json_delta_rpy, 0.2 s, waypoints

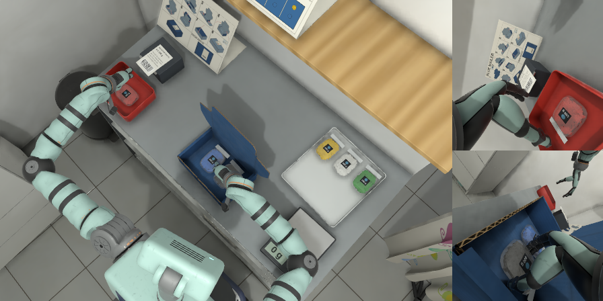R 457 177 20, 21 0 -98, 7 100 2, 58, tips 13 3 105, 17 75 106, 4 74 106. L 436 652 122, 3 38 -93, -100 1 -3, 76, tips 13 5 104, 18 -83 105, 3 -84 105. Base. Camera 195 -138 1511, 21 24 -95, 69 -73 -3

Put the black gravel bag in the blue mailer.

{"right": {"position": {"x": -0.3, "y": -0.7, "z": -1.0}, "grip": 0.54, "thumb": {"thumb_x": 1.3, "thumb_y": 10.6, "thumb_z": 0.0}, "index": {"index_x": -0.1, "index_y": -6.4, "index_z": 0.0}, "middle": {"middle_x": -0.1, "middle_y": -4.0, "middle_z": 0.0}}, "left": {"position": {"x": 0.0, "y": -0.1, "z": -0.1}, "grip": 0.95, "thumb": {"thumb_x": 0.3, "thumb_y": 0.2, "thumb_z": 0.0}, "index": {"index_x": -0.1, "index_y": 0.0, "index_z": 0.0}, "middle": {"middle_x": 0.1, "middle_y": -0.2, "middle_z": 0.0}}, "base": {"forward": 0.0, "left": -0.1, "turn_left": 0.0}}
